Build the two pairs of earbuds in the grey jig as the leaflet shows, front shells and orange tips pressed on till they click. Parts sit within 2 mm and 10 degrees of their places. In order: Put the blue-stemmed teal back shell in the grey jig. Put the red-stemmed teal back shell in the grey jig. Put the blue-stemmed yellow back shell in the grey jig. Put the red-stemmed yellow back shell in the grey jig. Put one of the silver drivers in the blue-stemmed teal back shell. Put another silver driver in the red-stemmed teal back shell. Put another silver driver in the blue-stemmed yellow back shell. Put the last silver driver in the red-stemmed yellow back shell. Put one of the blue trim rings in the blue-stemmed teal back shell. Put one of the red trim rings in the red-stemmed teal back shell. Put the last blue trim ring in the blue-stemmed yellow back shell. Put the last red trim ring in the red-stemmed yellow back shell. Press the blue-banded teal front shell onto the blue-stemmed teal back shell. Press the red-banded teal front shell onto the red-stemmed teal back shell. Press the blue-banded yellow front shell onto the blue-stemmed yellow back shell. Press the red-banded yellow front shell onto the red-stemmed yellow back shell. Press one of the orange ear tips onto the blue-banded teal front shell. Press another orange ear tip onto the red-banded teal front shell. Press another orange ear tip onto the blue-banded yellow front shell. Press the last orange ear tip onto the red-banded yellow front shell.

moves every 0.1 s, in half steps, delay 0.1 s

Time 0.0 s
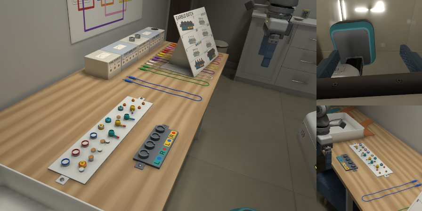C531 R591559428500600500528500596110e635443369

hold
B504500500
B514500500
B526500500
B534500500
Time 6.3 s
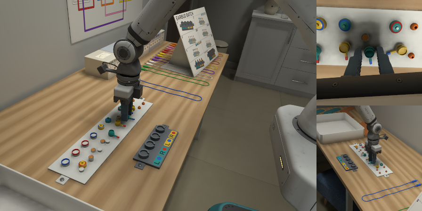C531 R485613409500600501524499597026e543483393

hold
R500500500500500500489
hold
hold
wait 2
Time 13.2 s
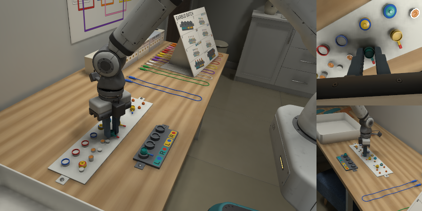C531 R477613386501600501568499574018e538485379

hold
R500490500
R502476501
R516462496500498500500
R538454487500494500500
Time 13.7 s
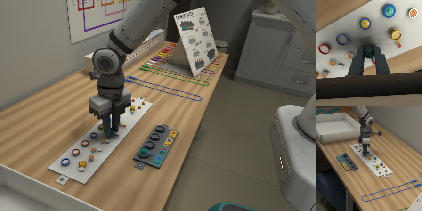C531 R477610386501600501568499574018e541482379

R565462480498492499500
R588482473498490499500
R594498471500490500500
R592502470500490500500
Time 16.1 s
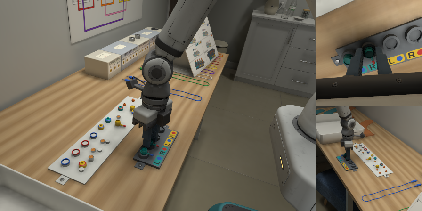C531 R506611377500600500560500580027e551470374

R499490502500502500500
R499474504500504500500
R491468527500516500500
R476476560500536500500
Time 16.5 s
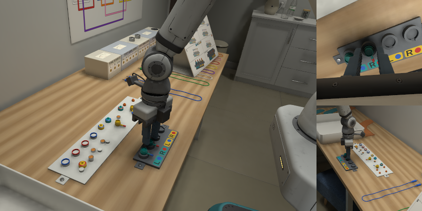C531 R506607378500600500562500578027e552469375

R464488590500552500500
R461496602500558500500
R460498605500560500500
R458500607500560500500
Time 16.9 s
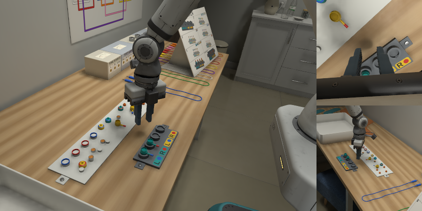C531 R498605400500600500590500544027e551472387

R461502603500558500500
R462502598502556501500
R469506579502546501500
R481516551502530501500
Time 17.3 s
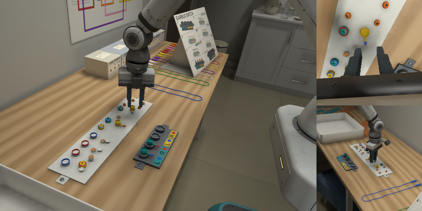C531 R490606420501600500600499505027e548478398

R492516525500514500500
R498508508500506500500
hold
hold
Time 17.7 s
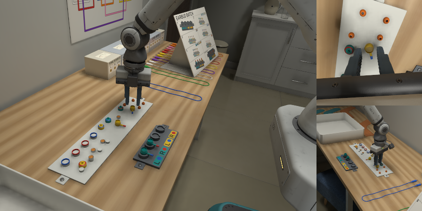C531 R489608423501600500600499498027e547481400

hold
hold
R500508500
R500516500
R500520500
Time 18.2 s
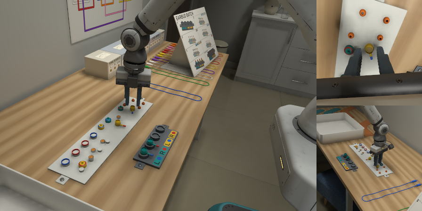C531 R489610423501600500600499498027e546482400

R500518500
R500514500
R500510500
hold
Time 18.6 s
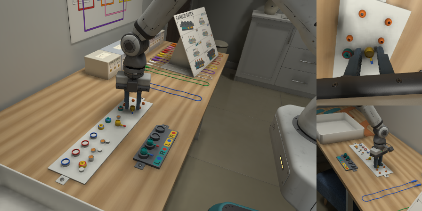C531 R489613423501600500600499498027e545484401

hold
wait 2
R502498499500502500489
hold
R500500500
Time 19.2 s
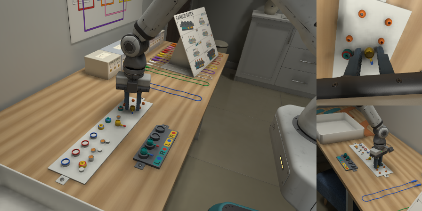C531 R489613423501600500600499498027e545484401

hold
R500498500
R500484500
R503468497500494500497
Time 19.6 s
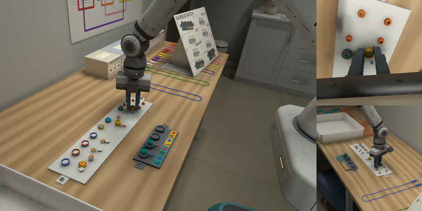C531 R489613423501600500600499497018e545484401

R515458475500472500500
R530458450500450500500
R541472428500434500500
R548490418500428500500
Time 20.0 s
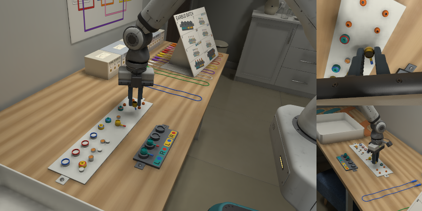C531 R493604416500600500597500523018e551474394

R551500414500426500500
R552500412500426500500
R551500416500428500500
R545502423500434500500
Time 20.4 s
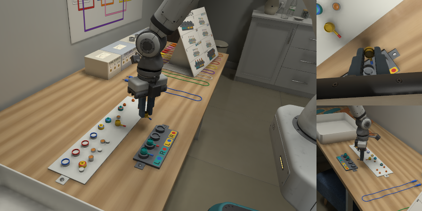C531 R504604397500600501571500571018e555468384

R533508445499452498500
R521512468499472498500
R508510486498488499500
hold
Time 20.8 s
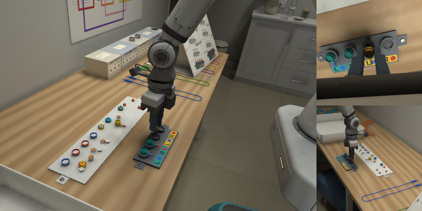C531 R509605387500600501547499588018e556466380

hold
hold
hold
R502510501
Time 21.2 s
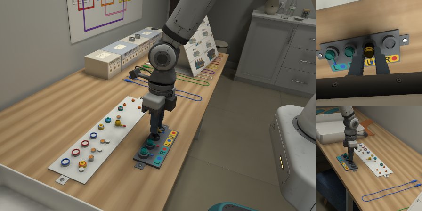C531 R510606387500600500545500589018e556467380

R502520501500502500500
R500520500
R500514500
R500510500
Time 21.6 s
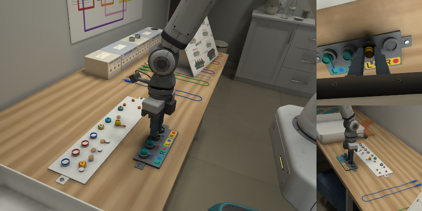C531 R510609387500600500546500589018e553468380

R500508500
R500504500
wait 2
R500502500500500500509
hold
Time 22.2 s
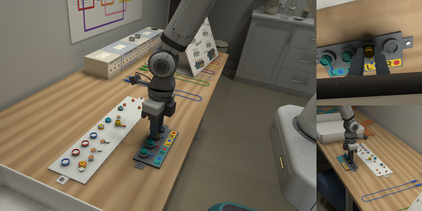C531 R510610387500600500546500589018e552469381

hold
hold
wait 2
R500490500
R498476501
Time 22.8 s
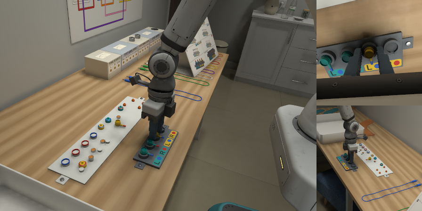C531 R510611387500600500546500589027e552470381

R479470509500496500500
R449474522500492500500
R422484531500490500500
R410494536500488500500
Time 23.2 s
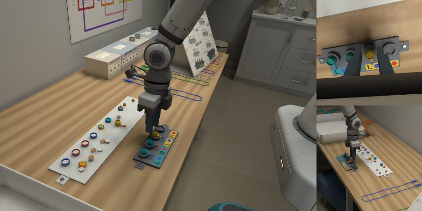C531 R503605390500600500543500590027e552470382

R407500538500488500500
R412504537502490501500
R431510527502492501500
R459516516500494500500
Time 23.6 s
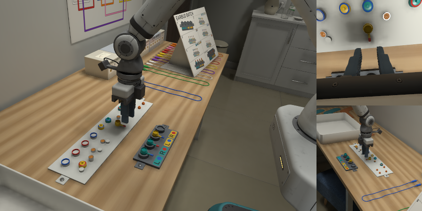C531 R484605398501600500535499594027e544479386

R481514510
R493508504
hold
hold
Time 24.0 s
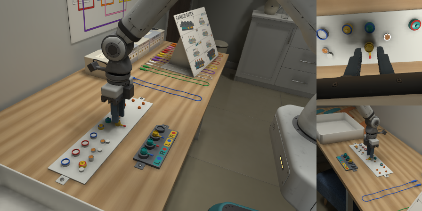C531 R480608400501600500534500594027e542482387

hold
R500506500
R498516499
R498520499
R500520500
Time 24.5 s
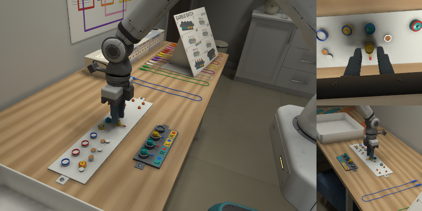C531 R479609400501600500534500594027e541483387

R502514501
R500508500
R500502500
hold
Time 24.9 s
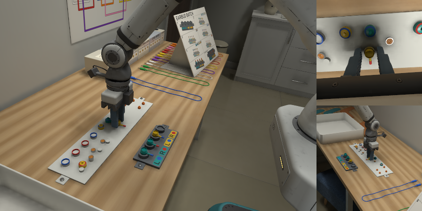C531 R479613400501600500534500594027e540485387

hold
R500500500500500500489
hold
hold
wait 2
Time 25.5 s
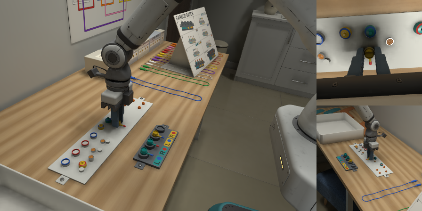C531 R479613400501600500534500594018e540485387

R500500500500500500496
R500490500
R500474500
R519460499
R550454497
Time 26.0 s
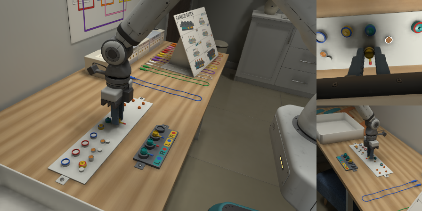C531 R480608400501600500534500594018e542481387

R580464494500502500500
R599482493
R608498491500502500500
R603502492500502500500
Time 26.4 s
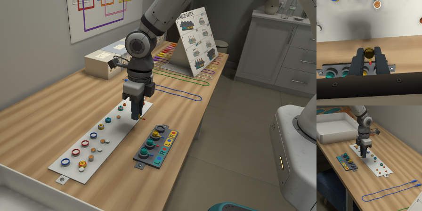C531 R497604398500600500535500594018e551472386

R584504493
R557510496501502498500
R530512497
R511506499
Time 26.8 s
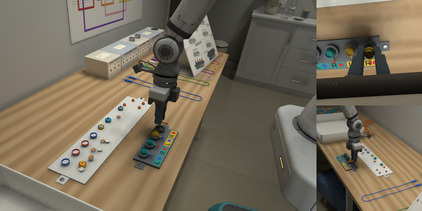C531 R513605397500600500536500593018e558466385

hold
hold
R500510500
R502522501500502500500
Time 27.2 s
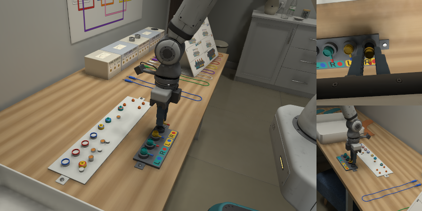C531 R514606396500600501536499593018e558466386

R502522501
R502516501
R500510500
R500508500
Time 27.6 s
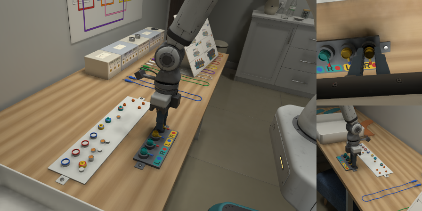C531 R514610396500600500537499593018e555468386

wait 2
R502500499500500500510
R502500499500500500509
hold
R500500500
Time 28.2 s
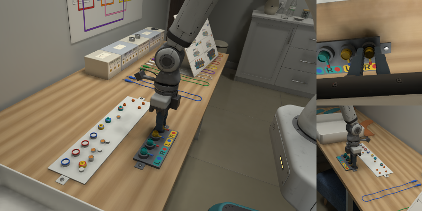C531 R514611396500600501537499593026e554469386

R498498499
R498484499500498500500
R491470496500496500500
R463470484500486500500
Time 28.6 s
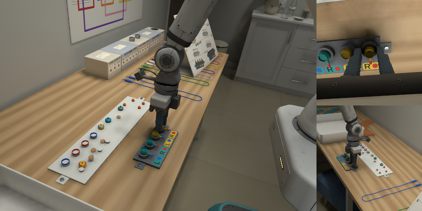C531 R514609396500600501536499593027e556467386

R429480469500474500500
R412492458498468499500
R404496456498466499500
R402500456500466500500
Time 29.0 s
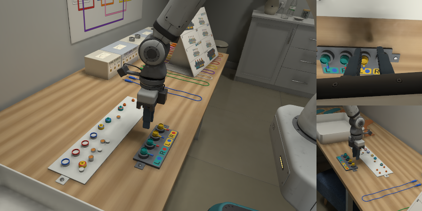C531 R499605390501600500518500598027e550472381

R401500453500466500500
R406502457500468500500
R417504462499470502500
R443512473499478502500
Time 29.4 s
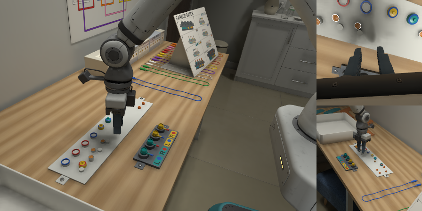C531 R478605381501600500493500600027e541481376

R469516486499488502500
R487512495
R496504499
R500500500500500500500
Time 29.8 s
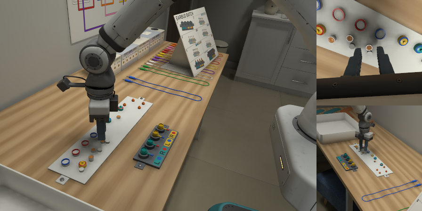C531 R471608378501600500485500599027e538485375

hold
hold
R502508501500500500494
R502518501
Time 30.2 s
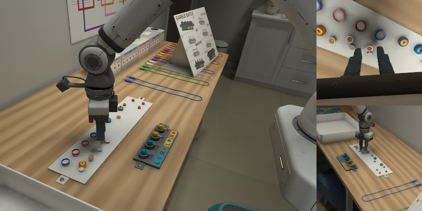C531 R471608378501600500485500599027e538485375

R502522501
R500520500
R500514500
R500510500
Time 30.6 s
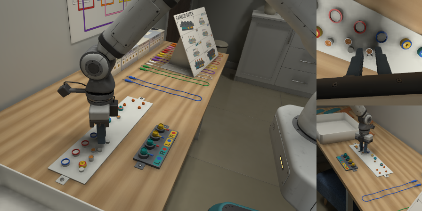C531 R471612378501600500485500599021e536488375

hold
hold
hold
R500500500500500500488
hold
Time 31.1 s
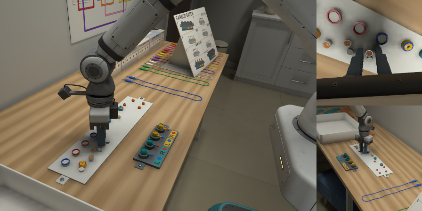C531 R471613378501600500485500599021e536488375

hold
hold
R500490500
R502474501
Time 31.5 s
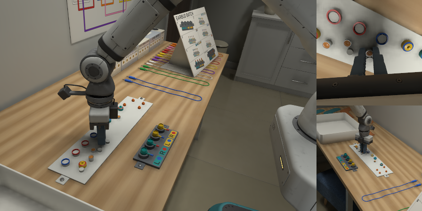C531 R471613378501600500485500599012e536488375

R516458496500510500500
R538444487500526500500
R566450478500538500500
R589470469500544500500
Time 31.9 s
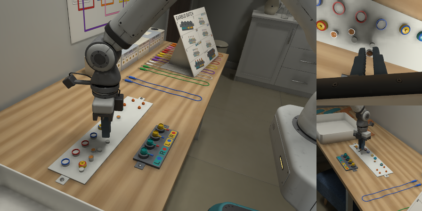C531 R479603375500600500501500600012e544478373

R597490467500544500500
R595498469500542500500
R577504475500534500500
R550510482501522498500
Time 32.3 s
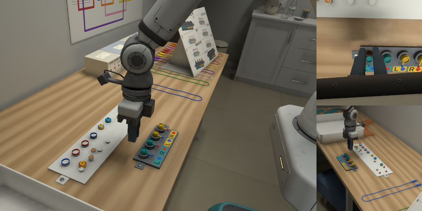C531 R497602369500600500529500596012e551469370

R527512492499512498500
hold
hold
R501500498
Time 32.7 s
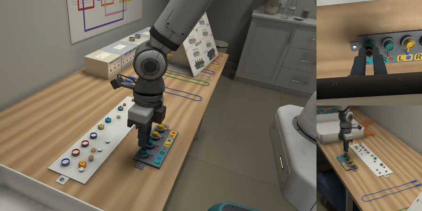C531 R502603368500600500536500593012e553468369

hold
R500504500
R500514500
R500518500
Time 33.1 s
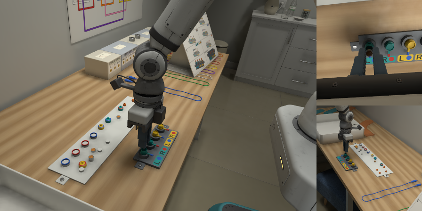C531 R502605367501600500536500593012e552469369

R500514500
R500510500
R500508500
R500506500
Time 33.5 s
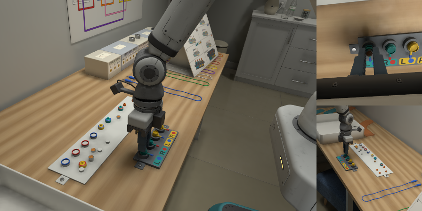C531 R502607367501600500536500593012e551470369

hold
hold
R500500500502500501509
hold
R502500499500500500500
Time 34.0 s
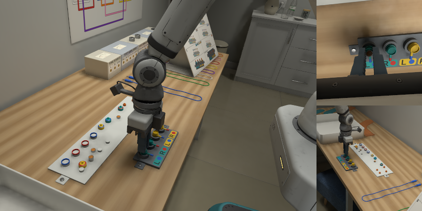C531 R502608368500600500536499593012e551470369

hold
R498496499
R492488500500496500500
R479480501500490500500
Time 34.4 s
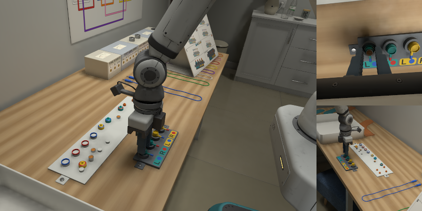C531 R501607367500600500536499593021e551470369

R452482502500478500500
R423488501500466500500
R404496502500460500500
R401500501500458500500
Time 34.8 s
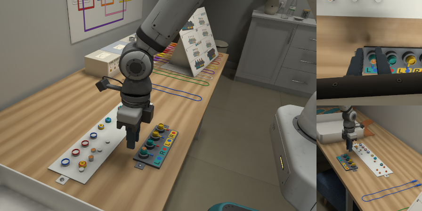C531 R489604368501600500517499599021e546475369

R404504502500460500500
R415508501499464502500
R442514501499474502500
R471520501499484502500
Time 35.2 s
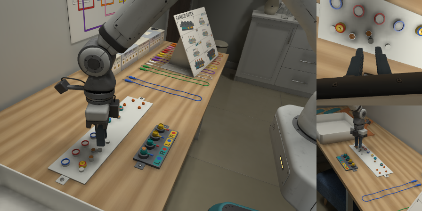C531 R470605368501600500489500599021e538485369

R489514501
hold
R500498500500500500500
hold
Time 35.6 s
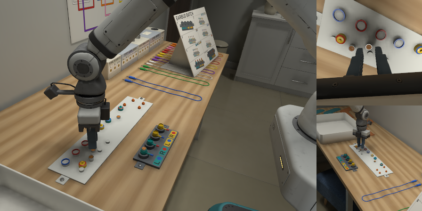C531 R468608368500600500484500599021e536487369

hold
R501508498
R499518498
R499522498
R500522500
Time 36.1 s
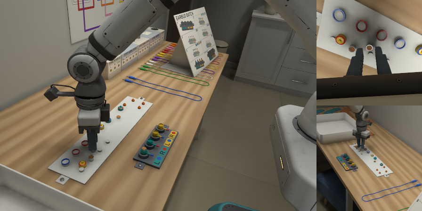C531 R467610368500600500484500599021e535489369

R502516501
R500508500
R500502500
hold
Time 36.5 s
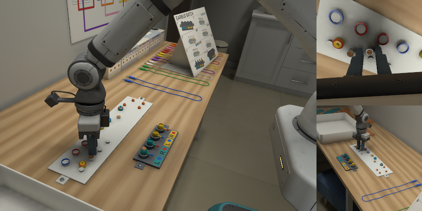C531 R467613368500600500484500599021e534490369

hold
R502500501500500500489
hold
R500500500
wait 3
